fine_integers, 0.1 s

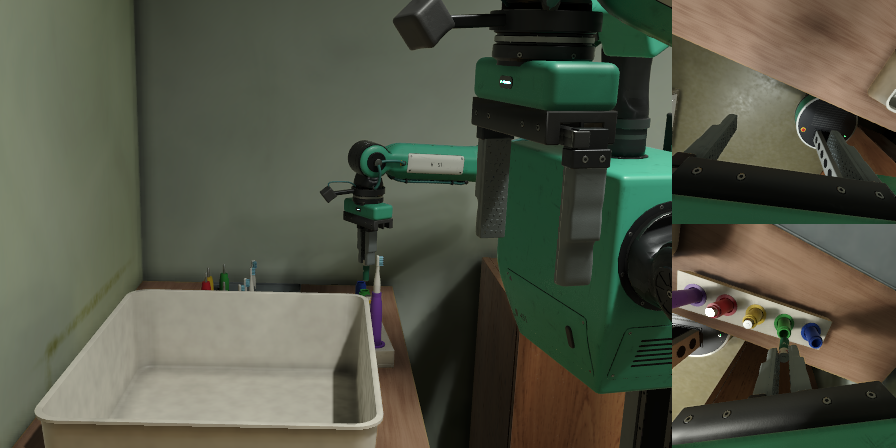R 239 -575 158, -1 0 -100, 35 -94 0, 12. L 432 488 474, 0 0 -100, 0 -100 0, 110. Base. Camera 685 968 606, -23 -95 -23, -97 23 2
23900,-57479,15834,-30901,-5613,150,1208,43239,48794,47384,31411,12,-51,11000,0,0,0

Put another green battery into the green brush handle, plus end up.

23930,-57502,15414,-30905,-5610,124,823,43149,48805,47414,31409,13,-21,11000,-13,4,3
